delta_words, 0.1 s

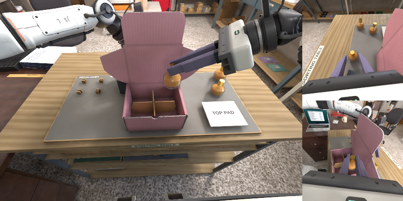R 64 212 296, -77 58 27, 33 0 94, 21. L 28 307 469, 65 73 21, 30 0 -95, 48. Base. Head -3 50. Camera 413, 0 77 64, 100 0 0

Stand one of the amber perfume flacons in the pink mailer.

R left 58 down 10 away 6 tipaway 0 close 9 L right 0 tipaway 0 B500500500 E500500
